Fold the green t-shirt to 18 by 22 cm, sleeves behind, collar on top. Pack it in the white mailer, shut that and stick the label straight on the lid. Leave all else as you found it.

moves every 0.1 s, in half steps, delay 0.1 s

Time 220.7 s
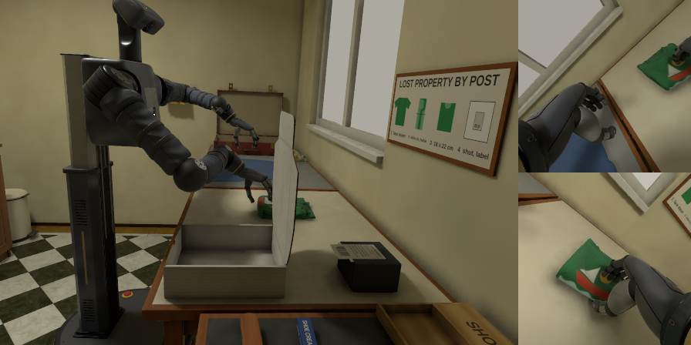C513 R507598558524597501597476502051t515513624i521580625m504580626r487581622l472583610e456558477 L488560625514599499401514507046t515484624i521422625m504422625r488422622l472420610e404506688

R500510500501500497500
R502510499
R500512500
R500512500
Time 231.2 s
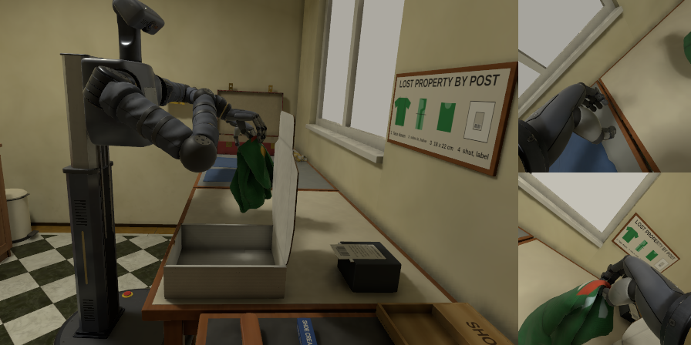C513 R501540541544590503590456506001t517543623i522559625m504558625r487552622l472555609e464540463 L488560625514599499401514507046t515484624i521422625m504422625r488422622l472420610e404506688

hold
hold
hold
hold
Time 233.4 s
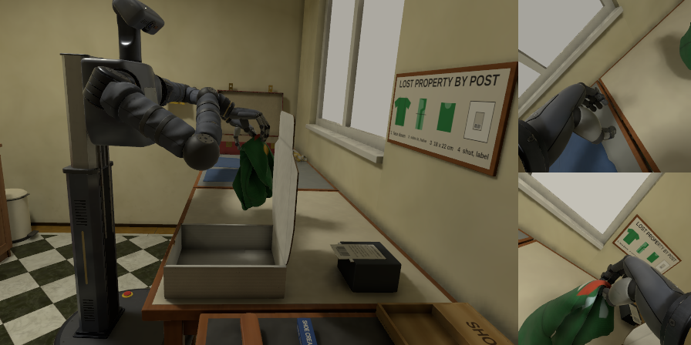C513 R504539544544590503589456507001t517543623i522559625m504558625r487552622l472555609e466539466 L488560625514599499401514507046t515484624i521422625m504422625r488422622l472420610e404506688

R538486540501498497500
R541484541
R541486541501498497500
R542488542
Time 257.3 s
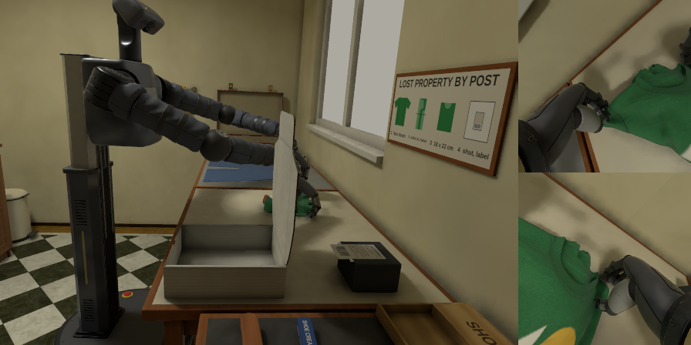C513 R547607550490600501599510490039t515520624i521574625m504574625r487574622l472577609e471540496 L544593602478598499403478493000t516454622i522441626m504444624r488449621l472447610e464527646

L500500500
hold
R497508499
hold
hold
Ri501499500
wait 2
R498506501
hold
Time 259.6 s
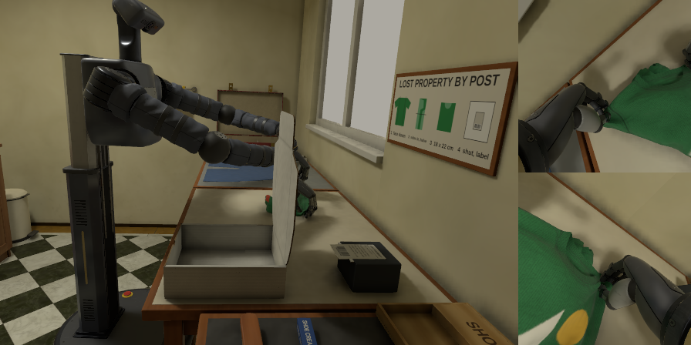C513 R545607550491600501599509490004t517544619i521562623m504564623r487565622l472567609e470541494 L544593602478598499403478493000t516454622i522441626m504444624r488449621l472447610e464527646

R492506498500500504500t501510496i500489497m500495499r500496500l500496500
R495506499500500504500t501511496i500488497m500495499l500496500
R495508499499500505500t501512496m500495499r500497500
R495508499499500505500t501512495i499488497l500497500
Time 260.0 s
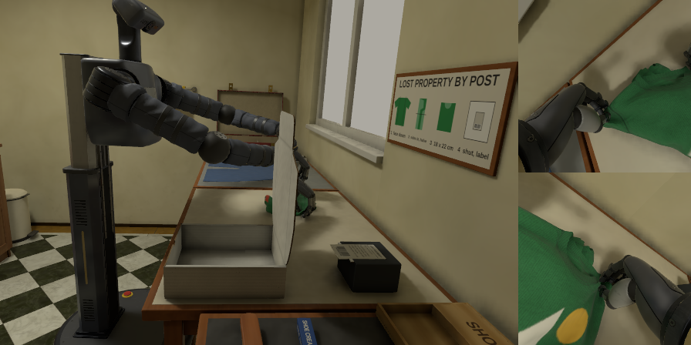C513 R544607550489599501599511490002t517544620i521561624m504561624r487561622l472562609e470541494 L544593602479598499403478493000t516454622i522441626m504444624r488449621l472447610e464527646

R495508499499500505500t501513494i499487496m501494498r500497500
R495510499499500505500t501514494i499486496l500498500
R493510497501500506500
R492510498501500506500i500486495m500494498r500499500l501498500
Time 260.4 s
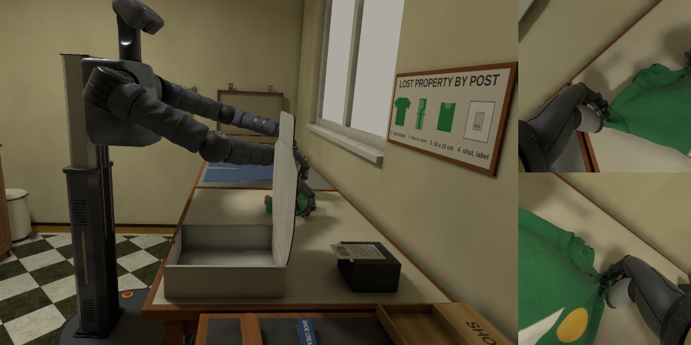C513 R544607550487599501599513490002t517544620i520561625m504560624r487557622l472560609e470540495 L544593602479598499403478493000t516454622i522441626m504444624r488449621l472447610e464527646

R493510497499500505500t501515493i500485495r500499500
R495510499499500505500m500493498
R493508500499500505500t501516493r500499500
R493508500499500505500l500499500
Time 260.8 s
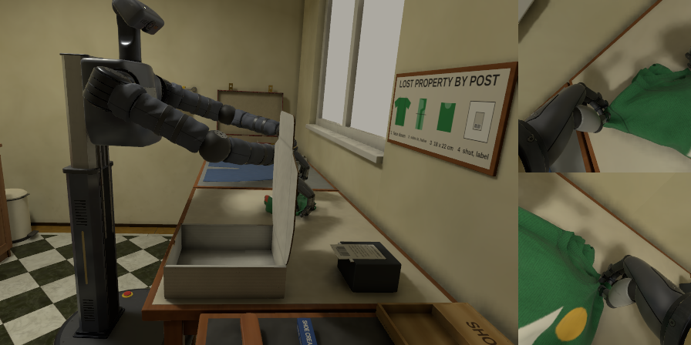C513 R543607550484599502598516490001t517544621i521560625m504560625r487556622l473558609e470540495 L544593602478598499403478493000t516454622i522441626m504444624r488449621l472447610e464527646

Ri499485495m500493497r500499500
Rt501517492r500499500
Rl500499500
Ri499484494r500499500
Rm501493497
R497506499t501518492
hold
Rm500492497
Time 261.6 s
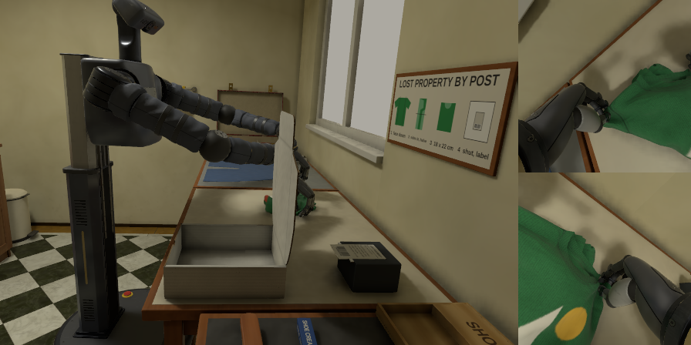C513 R543607550483598501598517490001t517543621i522560625m504559625r487555622l473556609e470540495 L544593602478598499403478493000t516454622i522441626m504444624r488449621l472447610e464527646

hold
Rr500499500l500499500
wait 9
R495500499501498502500 L498498501501500497500
R495494499500494500500 L496494500
R497482495499492498500 L494490501501502497500
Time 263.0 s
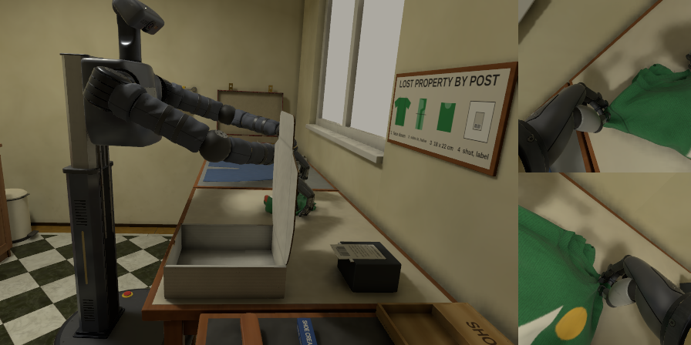C513 R542607550482598502598518491001t517543621i522560625m504559625r487554622l473555609e470540495 L544592602479598499402479493000t516454622i522441626m504444624r488449621l472447610e464527647

R497470495501490497500 L492486502500506496500
R497462495501488497500t501519491i498484494 L489482502500506496500
R495458496500486496500 L488480500500506496500
R495456496500488496500 L490476499500504496500
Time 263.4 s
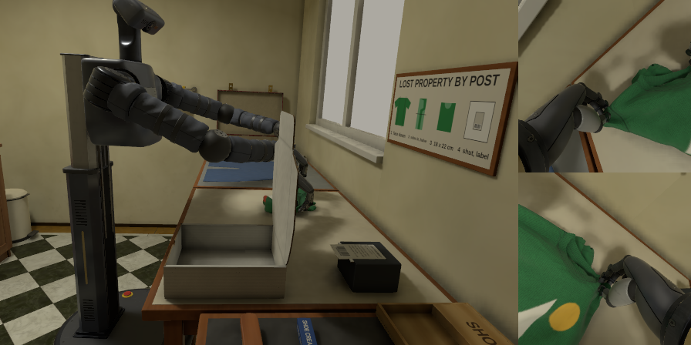C513 R542601549484599500599516498001t517543621i522560625m504559625r487554622l473555609e471539490 L542590603482598500402482496000t516454622i522441626m504444624r488449621l472447610e462526650

R497458495501490497500 L490474499500504496500
R496458498502492496500 L490472499500504496500
R495458496501492495500 L490472499499504494500
R495456496500492496500 L493470500500504493500
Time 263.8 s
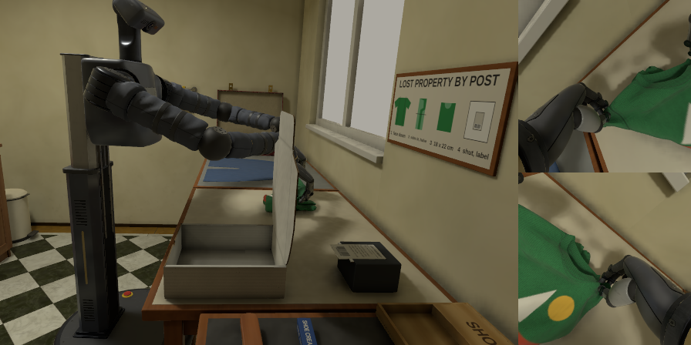C513 R541591549488599500599512507001t517544621i521560625m504559625r487554622l473555609e472536482 L540583602486599500401486500000t516454622i522441626m504444624r488449621l472447610e460524655

R496456498500492496500e506476480 L493468500500504493500
R495458499500492496500 L492466498499504494500
R495458496500492496500 L490466499500504496500
R495456499502494496500 L490466499501504495500
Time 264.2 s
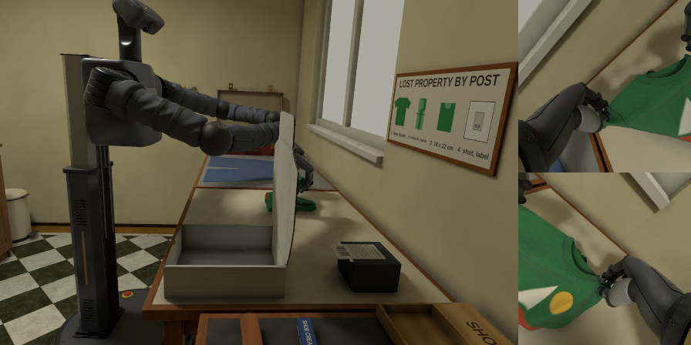C513 R540582548491600499599509512001t517544621i521560625m504559625r487554622l473555609e473532479 L539577602491600500400491502000t516454622i522441626m504444624r488449621l472447610e458523657

R495456496502494496500 L490466499500502493500e494482513
R493458497501494495500 L492464498499502494500
R493458497501496495500 L490464499499504494500
R493458497501496495500 L489464497500504493500
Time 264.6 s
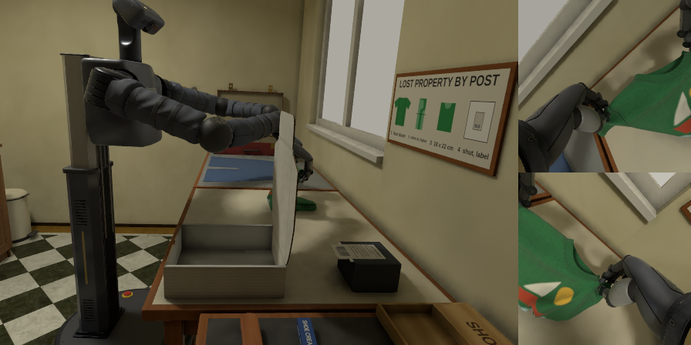C513 R539573547495600500598505517001t517544621i520560625m504559625r487554622l473555609e473529475 L537570602496600500400496505000t516454622i522441626m504444624r488449621l472447610e457519660

R493458500501496495500m501492497 L489464497500502493500
R492458498501496495500 L489464497500502493500
R492458495501496495500i500483494 L487464498499502494500
R491458496500498493500r500499500 L487464498499502494500
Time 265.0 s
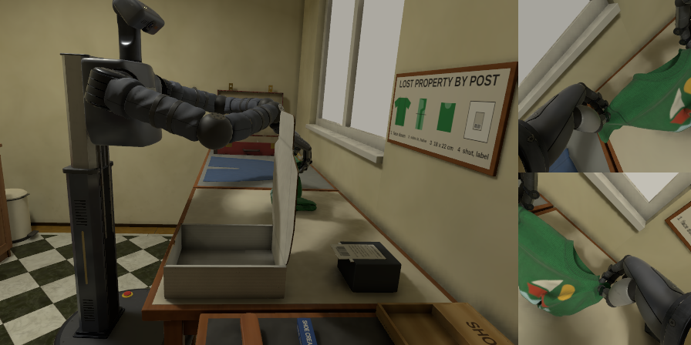C513 R538564547500600500598500520001t517544621i520560625m504558625r487554622l473555609e473526472 L535562602501600500400501507000t516454622i522441626m504444624r488449621l472447610e455517663

R489458497500498493500l500499500 L486462499500502493500
R489458497501498495500e500482484 L485462498500502493500
R486460497501496495500t500520491m500492496e500480484 L485462498500502493500
R486460497502496492500e499482482 L485462498499500491500
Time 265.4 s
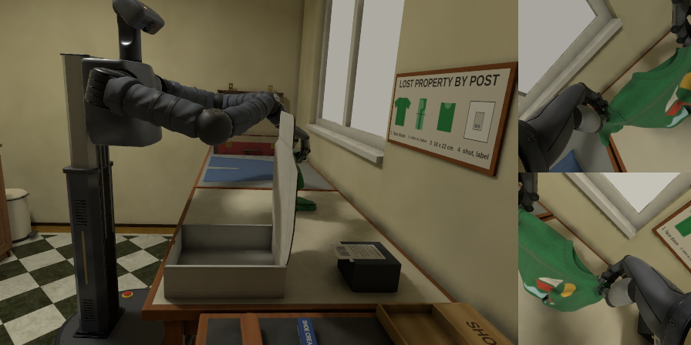C513 R536555546505600501598495521001t518543622i522560626m505558625r487553622l473555609e473523469 L532554601507600500401507508000t516454622i522441626m504444624r488449621l472447610e452515665

R486458497502498492500i498483493 L484462496498500492500
R486460497502498492500i498482493m500491496r500499500 L484460496499502494500
R485460498502498492500 L485458498500502493500
R484460496503500493500l500499500 L482460497500502493500e490482511
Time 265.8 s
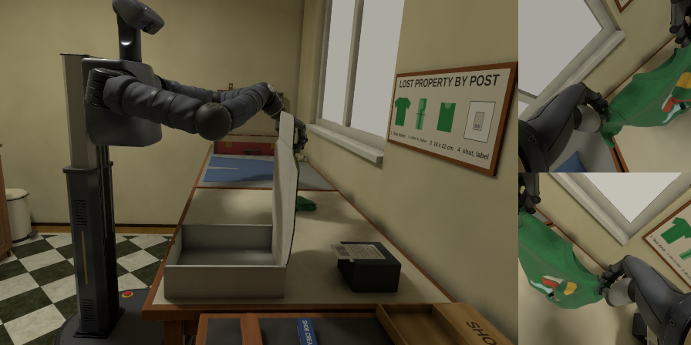C513 R533546546511599503597489523000t518544622i522560626m504558625r487552622l473554609e473519466 L529545601513599499401513509000t516454622i522441626m504444624r488449621l472447610e450512668

R484460496503500493500 L482462497499502491500e488482512
R484464496500498493500 L485464498498500492500
R486468497500498493500 L485468498499500494500
R492476498501500495500 L489474497
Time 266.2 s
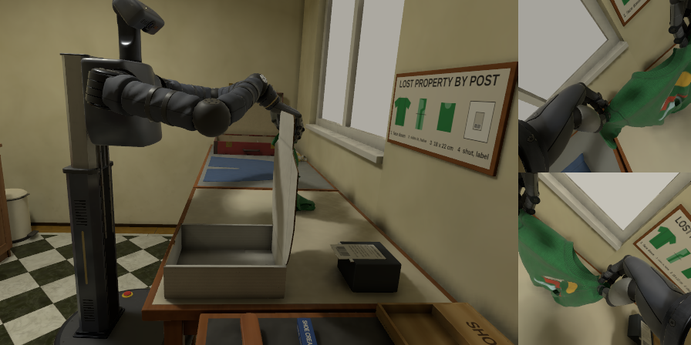C513 R529537545517599504596483524000t518544622i522560626m504558625r487552622l473554609e472517463 L525537600519598498402519509000t516454622i522441626m504444624r488449621l472447610e448509670

R495486499 L493482500501500497500
R496492500
hold
L500500500
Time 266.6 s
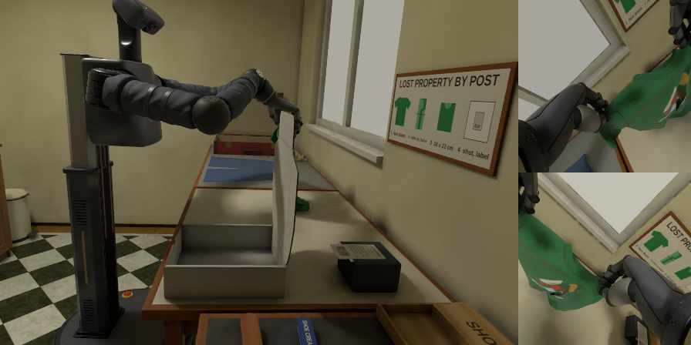C513 R528534545519598505595480524000t518544622i522560626m504558625r487552622l473553609e472515462 L524533600521598498403521510000t516454622i522441626m504444624r488449621l472447610e447508671

hold
hold
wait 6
R502492499501500497500 L500492500499500498500
R502484499 L503484501
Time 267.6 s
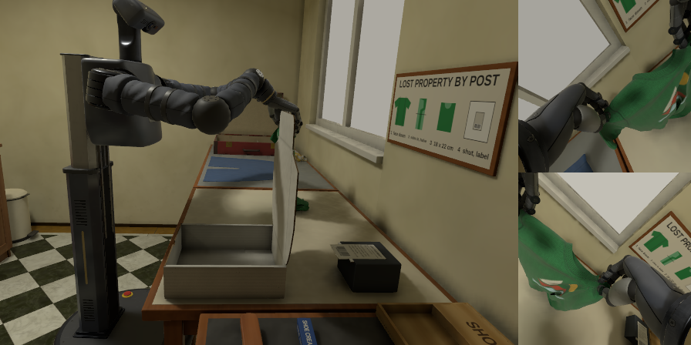C513 R528533545519598505595480524000t518544622i522560626m504558625r487552622l473553609e472515463 L524533600521598498403521510000t516454622i522441626m504444624r488449621l472447610e448508670

R504474500502500496500 L504476500500500496500
R507468500501500495500 L507468500
R511462498500500493500 L510462501500502496500
R512458500502500492500 L513458502499502494500
